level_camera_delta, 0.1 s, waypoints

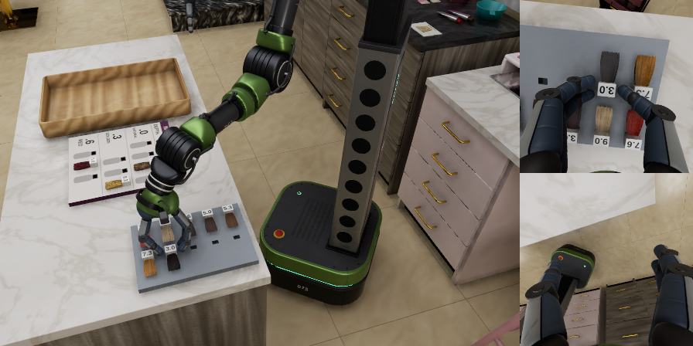R -277 747 1748, -2 100 0, -10 0 99, 126, tips 0 -75 146, 12 74 147, -12 74 147. L -207 809 657, 14 95 -28, -95 5 -31, 32, tips 0 25 146, 12 -24 146, -12 -24 147. Base. Camera 845, 0 67 75, 100 0 0

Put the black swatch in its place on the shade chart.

R500500500500500500500 L500504500500501500501t500500500i500500500m500500501 B500500500
